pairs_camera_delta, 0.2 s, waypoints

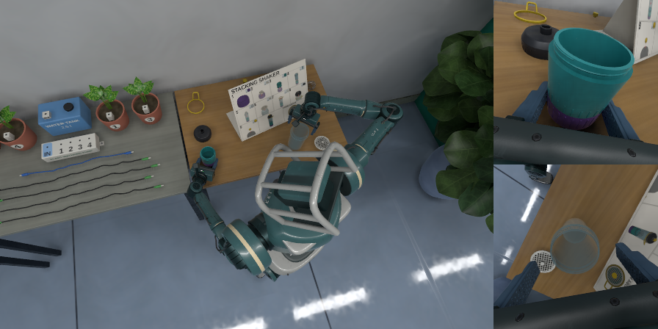R 254 -177 1372, -4 38 93, -87 -47 15, 110. L -192 -27 1491, 22 -69 69, 97 24 -8, 71. Base. Camera 2194, 3 -38 -93

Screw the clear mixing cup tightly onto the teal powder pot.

R: position x=+5 y=+0 z=+2 rotation rx=-0.1 ry=-0.2 rz=-1.1 | L: position x=+0 y=+0 z=+0 rotation rx=-0.2 ry=-0.1 rz=+0.0 grip=-9 | base forward=+0 left=+0 turn_left=+0.0
